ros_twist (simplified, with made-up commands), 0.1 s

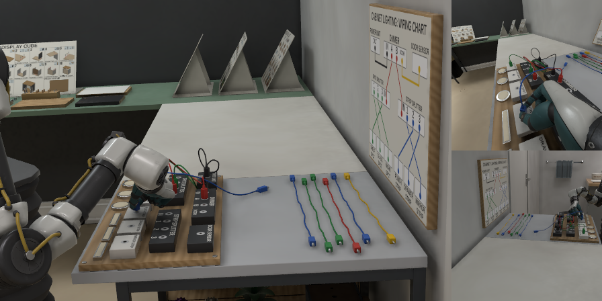R 377 -128 879, -10 66 -74, 98 19 4, 1, tips 16 36 123, 16 58 126, 7 46 62, -10 43 56, -22 41 51. Base. Camera -452 -1299 1363, 67 70 -25, 71 -70 -6

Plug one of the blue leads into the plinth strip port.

twist: {linear: {x: 0.002, y: 0.001, z: -0.023}, angular: {x: 0.00, y: 0.00, z: 0.00}}
gripper: {position: 0.000}
thumb: {thumb_x: 0.000, thumb_y: 0.000, thumb_z: 0.000}
index: {index_x: 0.000, index_y: 0.000, index_z: 0.000}
middle: {middle_x: 0.000, middle_y: 0.000, middle_z: 0.000}
ring: {ring_x: 0.000, ring_y: 0.000, ring_z: 0.000}
little: {little_x: 0.000, little_y: 0.000, little_z: 0.000}
cmd_vel: {linear: {x: 0.000, y: 0.000}, angular: {z: 0.00}}
